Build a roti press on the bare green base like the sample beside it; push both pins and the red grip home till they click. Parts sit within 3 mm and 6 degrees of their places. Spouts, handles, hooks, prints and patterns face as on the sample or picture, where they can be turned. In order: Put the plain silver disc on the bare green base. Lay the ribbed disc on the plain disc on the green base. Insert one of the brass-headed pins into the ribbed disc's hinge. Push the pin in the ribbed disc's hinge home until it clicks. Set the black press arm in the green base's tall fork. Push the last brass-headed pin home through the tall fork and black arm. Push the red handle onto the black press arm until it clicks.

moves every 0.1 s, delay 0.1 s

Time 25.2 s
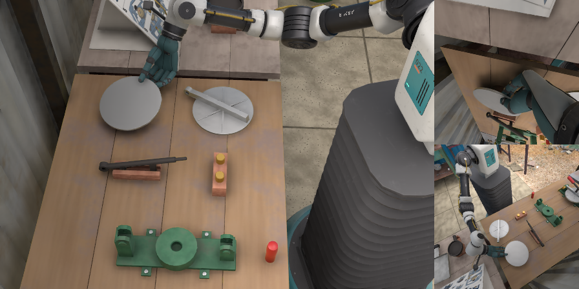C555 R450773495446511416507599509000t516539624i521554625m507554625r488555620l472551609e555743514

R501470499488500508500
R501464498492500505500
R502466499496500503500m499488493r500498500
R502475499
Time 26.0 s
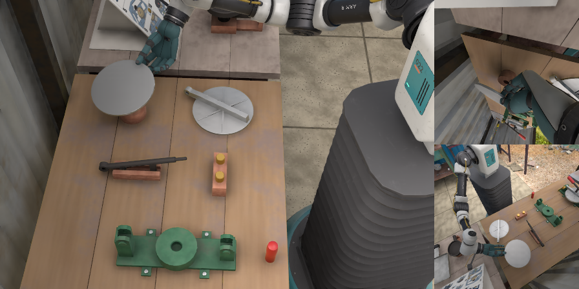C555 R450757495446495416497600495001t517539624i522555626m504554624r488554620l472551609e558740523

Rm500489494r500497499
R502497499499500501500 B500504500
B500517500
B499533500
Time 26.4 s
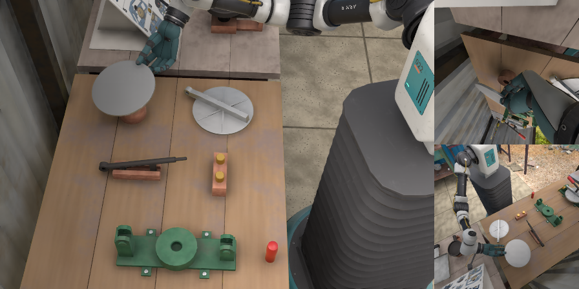C555 R450757495446494416497600495001t517539624i522555626m504554624r488553620l472551609e559740522

Ri497475487m501490496r500497499 B499546499
B499549499
B499544500
B499531500
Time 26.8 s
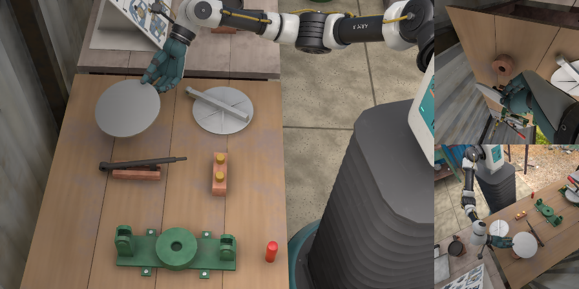C555 R455756475446494416497600495000t517539624i522555626m503554625r488552620l472551609e563740506

hold
hold
Rt503539476r501497499
hold
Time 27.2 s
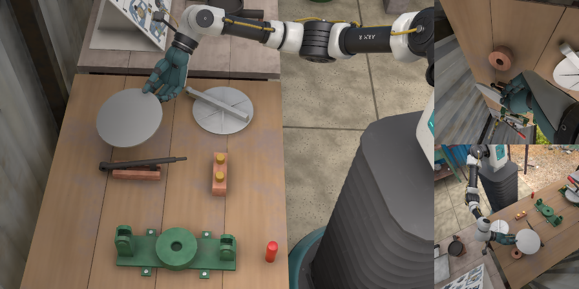C555 R456757472446494416497600495000t517539624i522555626m503554625r488552620l472551609e564739499

hold
hold
R502497496
R501499500499500500500
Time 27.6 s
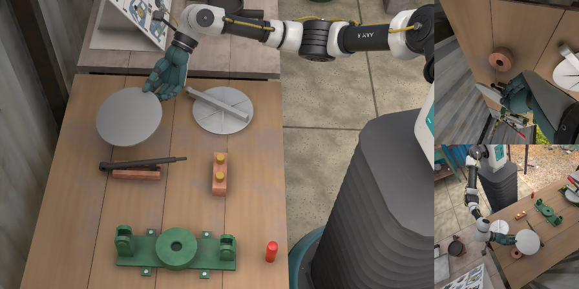C555 R456757471446494416497600495000t517539624i522555626m503554625r488552620l472551609e565740499

Rt503539477r500496498
hold
hold
R502496498
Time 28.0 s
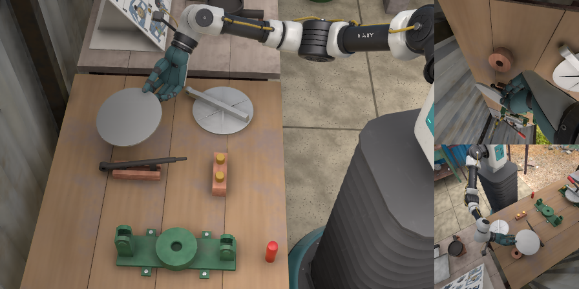C555 R456758472446494416497600494000t517539624i522555626m503554625r488552620l472551609e564740499

R502491497500499500500
R502482495500497500500
R502466490500494501500
R503453485500492501500
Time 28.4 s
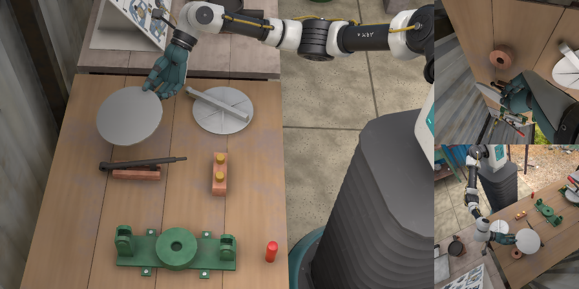C555 R456754470448494415498600495000t517539624i522555626m503554625r488552620l472551609e564739499

R503443481501491501500
R504439480501490500500
R504437478501489500500
R505440474500488500500t502539477i497474486m501491496r501495498
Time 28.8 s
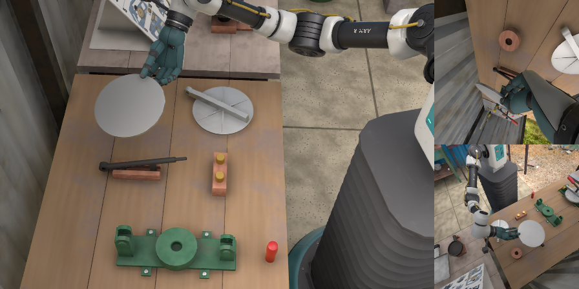C555 R457736465457496410498600496000t517539624i522555626m503554625r488552620l472551609e558734498

R506449464500487500500
R508461453501487500500
R510476443501487501500
R511488439501488501500
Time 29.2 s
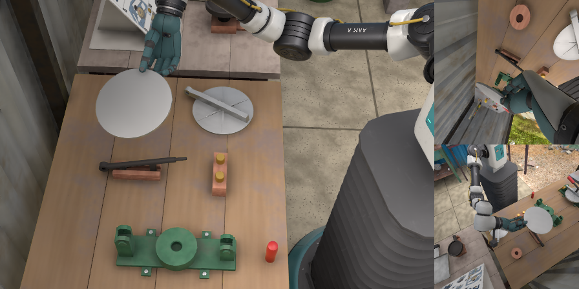C555 R460716449474498403499600498000t516539624i521555626m503553625r488551620l472551609e548727490

R512496437500489500500
R512498437500489500500
R512500437500489500500
R511503438501489500500
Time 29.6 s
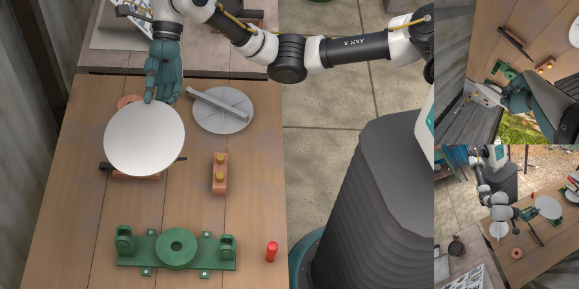C555 R464715425489499401499600499000t516539624i521555626m503553625r488551620l472551609e542730474

R510515442501488500500
R509528449501487500500
R507543462501488500500
R505552471501489500500
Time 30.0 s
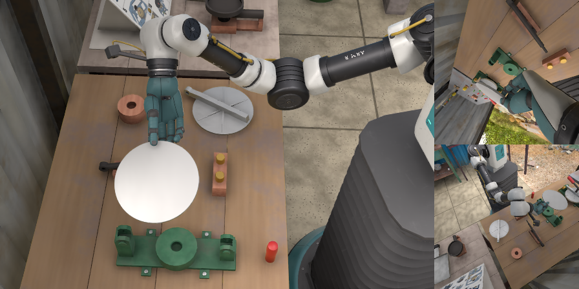C555 R468723404505501400499600501000t516539624i521555626m503553625r488551620l472551609e540732456

R504558478501489500500t501539477m501492496r501495497
R504558479501489500500
R504558481501490500500
R503554482501491500500
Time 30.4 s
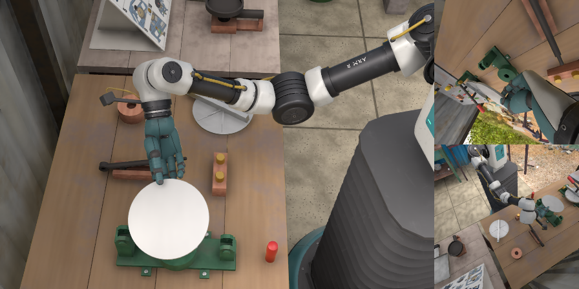C555 R469742397518502402499600502000t516539624i521555626m503553625r488551620l472551609e541735447

R503546488501494500500
R502535492
R502522498500499500500
R502512499
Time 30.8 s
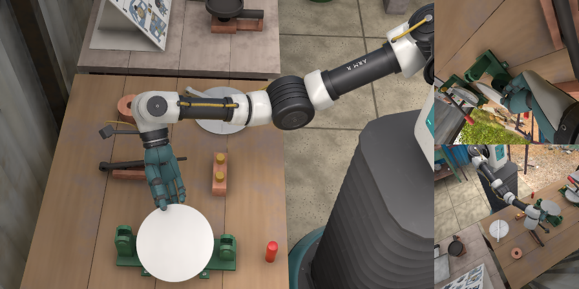C555 R470763392527503404499600503000t516539624i521555626m503553625r489551620l472551609e541732442

hold
R502500499
hold
hold
hold
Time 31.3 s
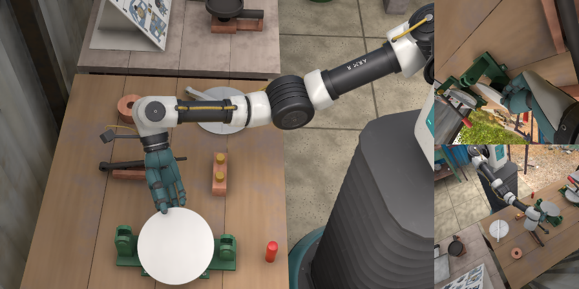C555 R470765392527503404499600503000t516539624i521555626m503553625r489551619l472551609e540732442

hold
R501497499
hold
Rt500538478m501493497
R502497499
hold
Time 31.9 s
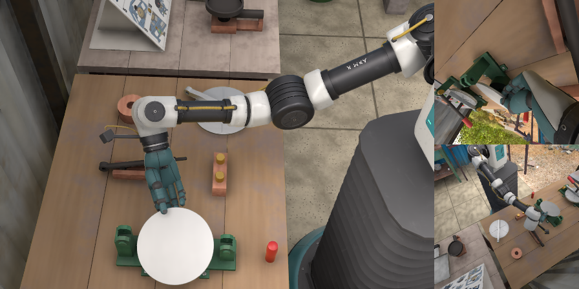C555 R470765391527503404499600503000t516539624i521555626m503553625r489551620l472551609e540731442

hold
R503499501497499503500
R503501503495499506500
R503505505495498507500
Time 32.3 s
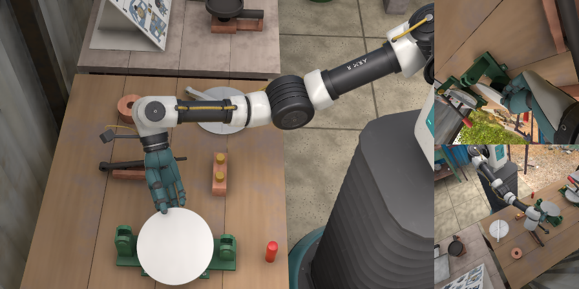C555 R470765391527503404499600503000t516539624i521555626m504554625r489551620l472551609e540732442

R502508504497499506500
R501509503502499505500
R501509502506500504500
R501507502510500504500
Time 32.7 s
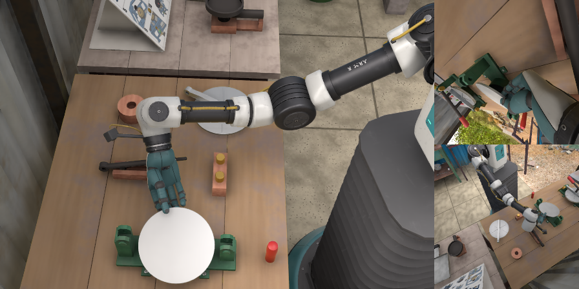C555 R471768393529502404490599499000t516539624i521555626m504554625r489551620l472551609e542735444

R501507502512500503500
R501507500515500504500
R501506499518500505500
R502504498519500505500
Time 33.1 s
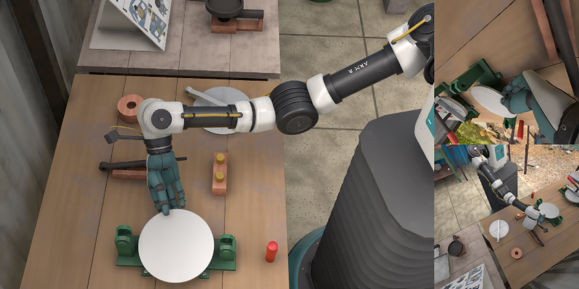C555 R470772394529515405486598512000t516539623i521555626m504554625r488552620l472551609e543736441

R502502498518500505500t500535480i498472485m501491496r500493496
R502501498513500503500
R502500498509500502500t500534481m501490495r501491495
hold
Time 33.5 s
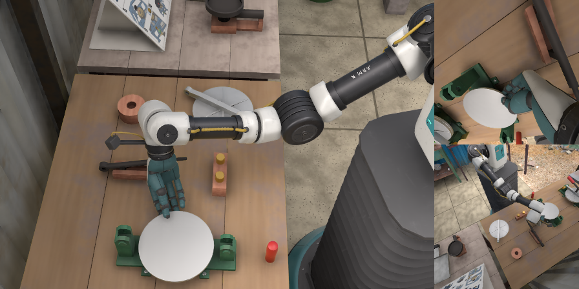C555 R470775395527540412479591535000t515541622i521556626m503555626r487555621l472551609e545736434

Rt501533482i498471484m501489494r502490494
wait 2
R502500499t499517493i499484494m501494498r501495498
R501501498t499500500i499500500m501500500r500500501
Rt500498500i499502500m500502500r500502500l500502500
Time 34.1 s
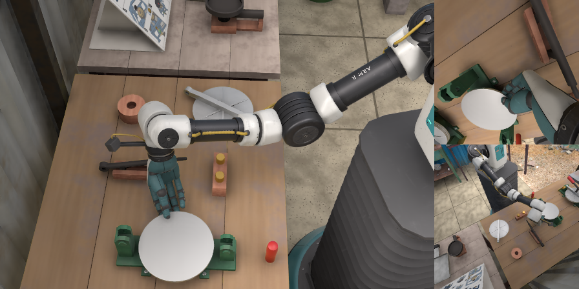C555 R470775395527543414478590538000t515541622i521556626m503555626r487555620l472551609e545736433

R501499499501500501500t500496500i499503499m500504499r500504500l500505500
R500498504t500490500i500511499m500510498r500509500l500512500
R497497511502500501500t500487501i500509499r500510500l500514500
R495495520t500490501i501505499m500505499r500505500
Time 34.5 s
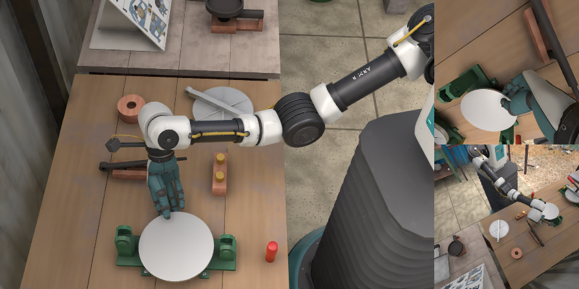C555 R470776395527544414478590538006t515538623i520560626m503559626r487559621l472555609e545736433

R494490525t500497501i500499500
R495476523502500501500i500498500m500499500
R496464517504500502500r500500501
R499464509
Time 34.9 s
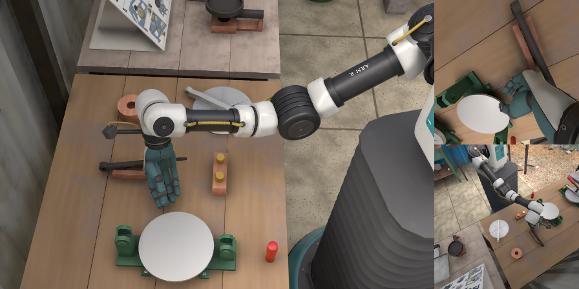C555 R468772403526546415477589540023t515528624i521566626m504566625r487565621l472567609e543735438

R500473505503500501500
R500485502
hold
hold
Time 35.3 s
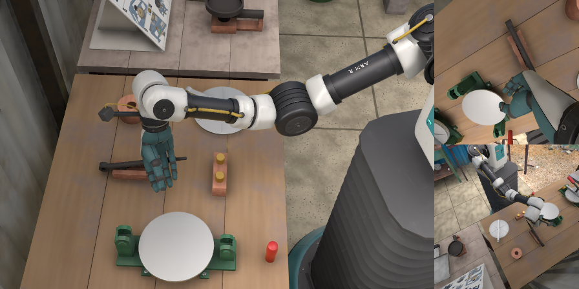C555 R467762406525549417476586544022t515528624i521565625m504565625r487566622l472567609e541732438

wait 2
Rt500499501i500502501
Rt500491502i501512502m500506501r501495497l501499500
Rt500476502i502525502m501520503r502481484l504488494
Rt500466499i502531499m502533501r502474465l506476480
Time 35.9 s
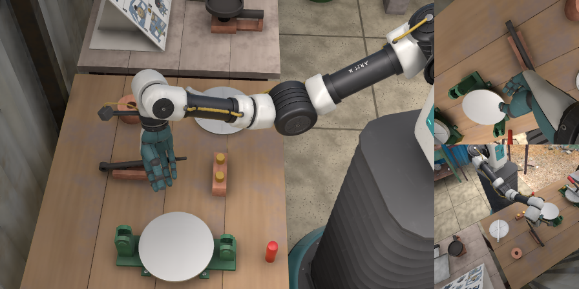C555 R467762406526549417476587544027t515526625i521569627m504566625r487565621l472567609e541732438

Rt500469497i502527497m503533499r502480456l506474462
R502498500i501516497r501495466l503486458
Rm501510498r500501480l501496473
Rr500502493
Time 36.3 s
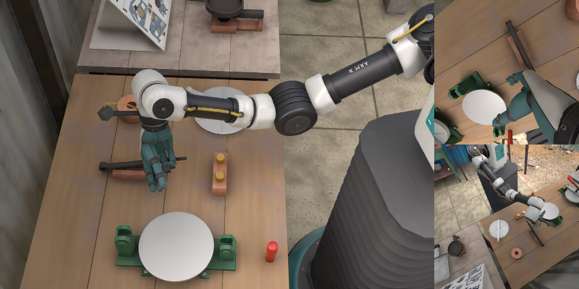C555 R467762406526549417476587544096t515490624i523604625m506603626r490539575l479538572e541732438

Rr500501497l500501497
R502496501500499501500t500511501i500488500m500488500r500500498
R503492504500496503500l500500499
R505484509498491507500t500514501i500489500m500488500
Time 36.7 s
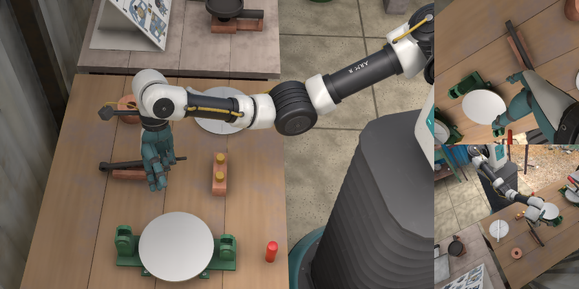C555 R467762406526549417476587544096t515488623i523604625m506606625r490541568l479539560e541732438

R507476515495487513500t500512500i500489500m500488500
R509469521492483518500t500512500i500487500m500488500
R511465525491481521500t500512500i500489500m500488500
R514466530492479522500t500511500i500488500m500488500
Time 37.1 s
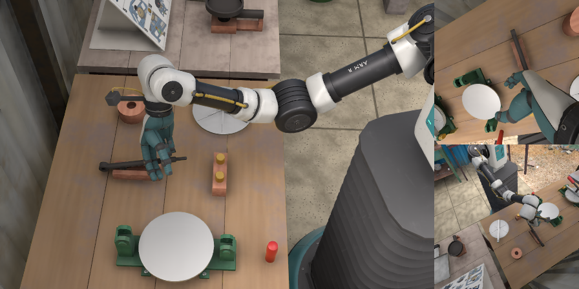C555 R469754412531549419457583534062t515508625i523584626m506586625r490540566l479539560e543736444

R516470536494477522500t500510500i500489500m500488500
R519478541497476521500t500509500i500495500m500490500
R521484545499474519500t500504500i500496500m500495500
R523491547501473517500t500503500m500497500
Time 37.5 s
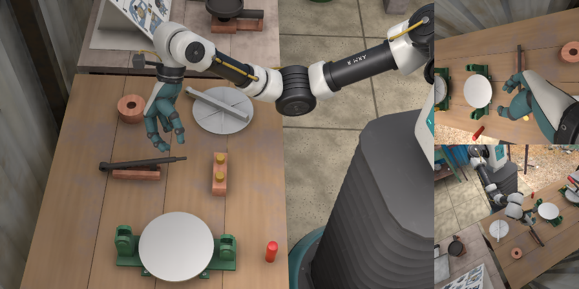C555 R474744423538552423431571514038t515519625i523571626m506573625r490540566l479539560e546740460

R523494549503472516500t500503499i500497499m500498499
R522496549503472516500t501516496i500491498m500491497r500500497l500501498
R522496549501471516500t501505499i500497499m500497499r500500499l500500499
R522497548499472516500t501513497i499494499m500494499r500501498l500500498
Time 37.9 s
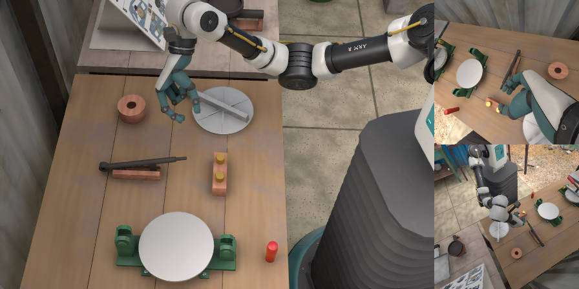C555 R483742445550565443415551484025t515527623i523567625m506567624r490540566l479539559e550739479

R523500548498473517500t499493502i500505501m500505502r500500501l500500501
R522505545497474518500t499493502
R521512541496473518500i501505501
R519522536495473518500l501500501
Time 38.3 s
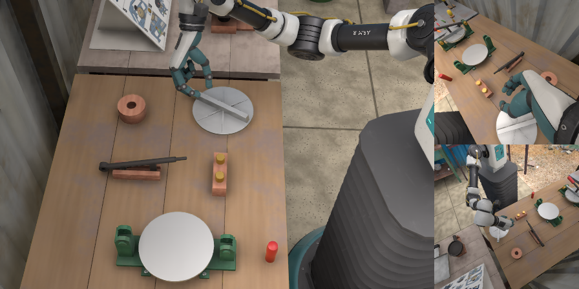C555 R491743464552576460418531452023t515529624i523567625m506567625r490540565l478539559e559734498

R517531532495473518500
R515538528496475517500
R514542524497477516500
R512541517498482513500
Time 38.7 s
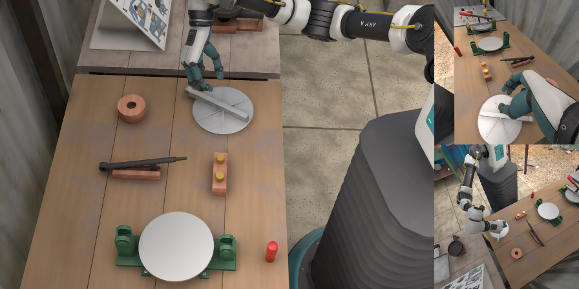C555 R498755478545585472435510425028t515525624i524568625m506569625r490540566l479539560e568731509

R510536509498489508500
R507527503499495504500
R504518500500498502500
R502508499
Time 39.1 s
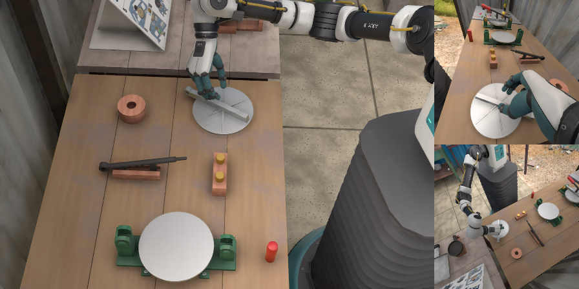C555 R501769483538589477448500415028t515525624i524568625m506569625r490540566l479539560e572734510

hold
R501499499
hold
hold
R501503499
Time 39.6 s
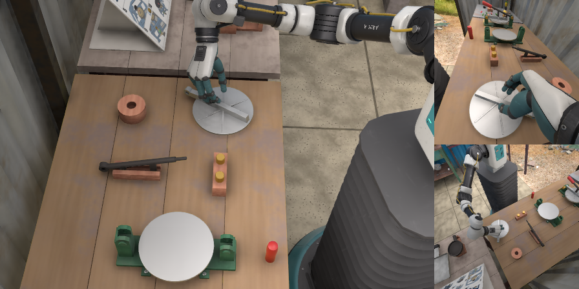C555 R501772483538590477448500414028t515525624i524568625m506569625r490540566l479539560e572735509

R502508498
R502514497
R503517497t500506500i500496500m500495500
R503516498
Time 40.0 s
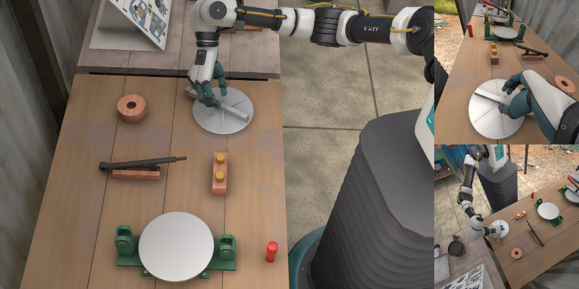C555 R501776482538590477448500414028t515525624i524568625m506569625r490540566l479539560e573737508

R503513499t500506500i500496500m500495500
R502507498t500505500i500496500m500495500
Rt500504500i500496500m500495500
Rt500505500i500496500m500495500
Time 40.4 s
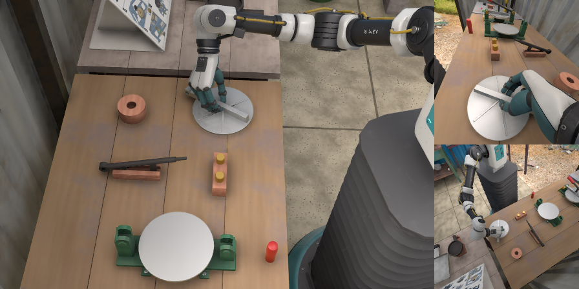C555 R502781482538590477448500414015t515533625i524563625m506562625r490540566l479539560e573739507

Rt500499500i500495500m500499500
Ri500495500
Rt501506498i500499499m500497498
Rt501515495i499497498m499494497r500500498l500500498
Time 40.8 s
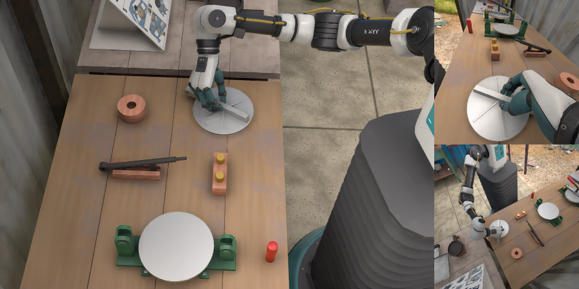C555 R502781482538590477448500414013t515532625i524559626m506560626r490540566l479539560e573739507

Rt502521493i498495497m499491496r500500497
Rt502520493i498493497l501500497
Rm500491496r500500497
Rt502518494i499492498m500490496r500500497l501501498
R501495499l500500498
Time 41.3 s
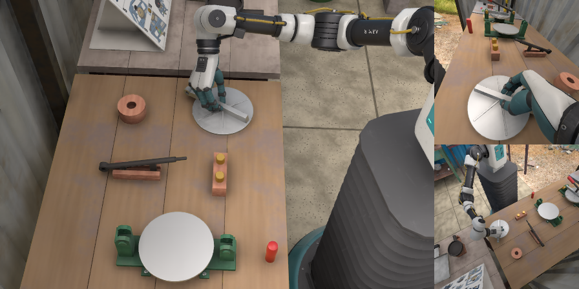C555 R502781482538590477448500414010t515535624i523560625m506559625r490540562l479539556e573739507

R501490499r500500497l500500498
R501482499
R501473499499501501500r500501497l500501498
R501465500
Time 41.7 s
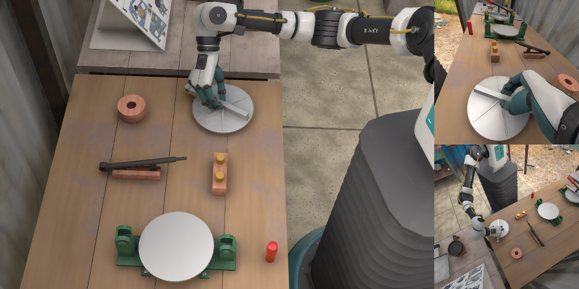C555 R502777482537590477448500414010t515535624i523560625m507559625r490540559l479540554e573738508

R501459500
R501456500r500501498l500501498
R501456499
R501461499
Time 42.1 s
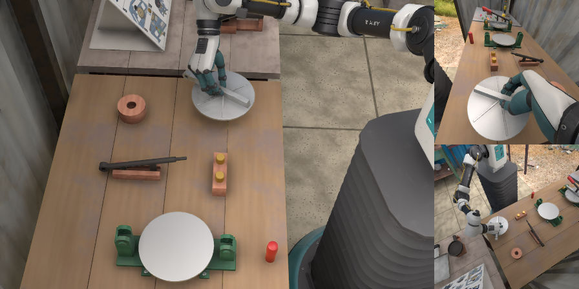C555 R502763482537590476448499415010t515535624i523560625m507559625r490541557l478541552e574732513

R501470499r499502499
R501482499
R501491499
hold
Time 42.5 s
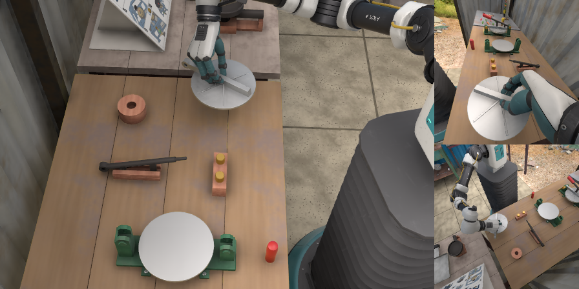C555 R502754482536590476447499415010t515535624i523560625m507559625r490543556l478542551e573727515

hold
hold
B496506506
B490516516
B483527527
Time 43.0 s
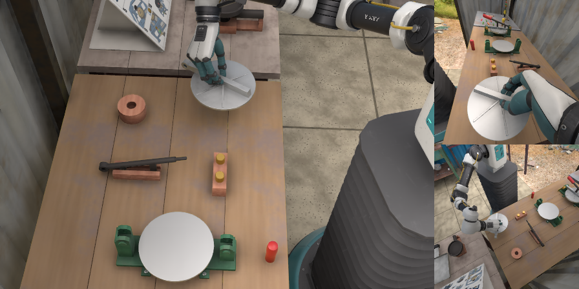C555 R501754481537590476448499415010t515535624i523560625m507559625r490543556l478542551e573727515

B477536536
B472543542
B470546545
B470547546
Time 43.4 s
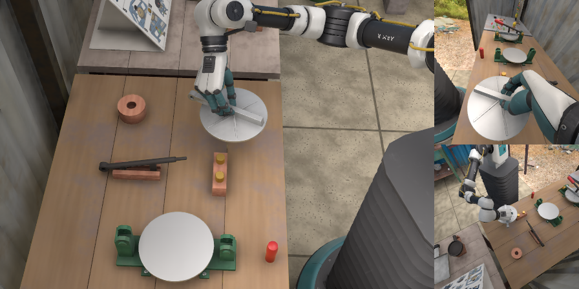C555 R507753456539590480457499410010t515535624i523560625m507559625r490543556l478542551e575726498

B472544544
B475538539
B480529530
B488519519
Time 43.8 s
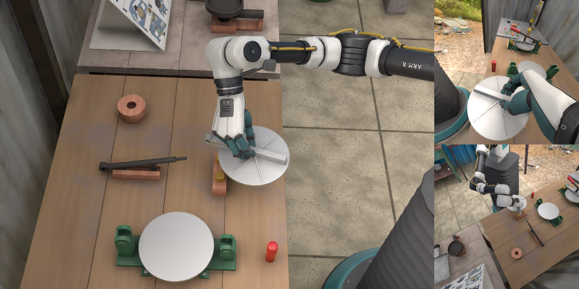C555 R519753423541590486469499405010t515535624i523560625m507559625r490543556l478542551e579727475

B495508509
hold
hold
hold
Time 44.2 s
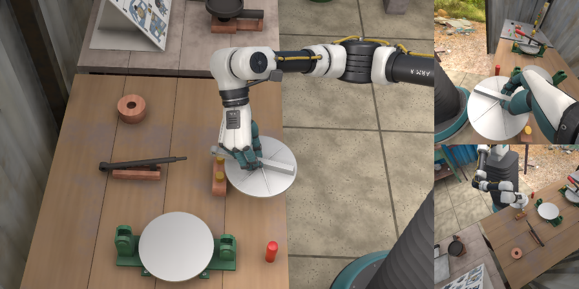C555 R521754419542590487472499404010t515535624i523560625m507559625r490543556l478542551e581727469

hold
hold
hold
hold
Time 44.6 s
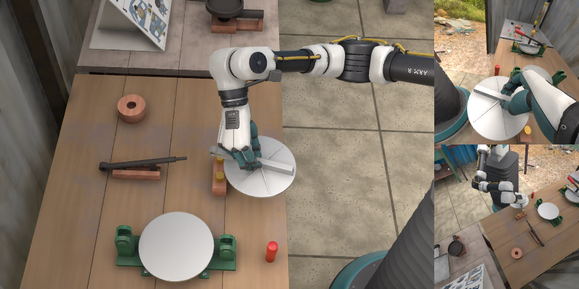C555 R522753418542590487472499404010t515535624i523560625m507559625r490543556l478542551e581727470

hold
hold
hold
hold
